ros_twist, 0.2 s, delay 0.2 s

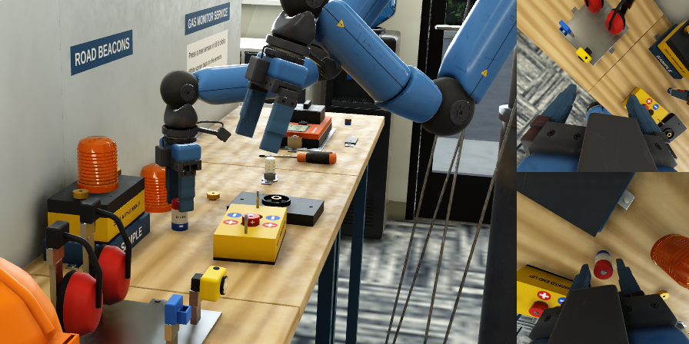R 609 -147 908, 0 0 -100, 14 -99 0, 49. L 589 213 1122, 31 0 -95, 0 -100 0, 94. Base. Camera 1061 1412 1426, -35 -90 -27, -93 36 3

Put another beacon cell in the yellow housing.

right_twist: {linear: {x: -0.003, y: 0.000, z: 0.003}, angular: {x: 0.00, y: 0.00, z: 0.00}}
right_gripper: {position: 0.024}
left_twist: {linear: {x: 0.000, y: 0.000, z: 0.000}, angular: {x: 0.00, y: 0.00, z: 0.00}}
left_gripper: {position: 0.094}
cmd_vel: {linear: {x: 0.000, y: 0.000}, angular: {z: 0.00}}
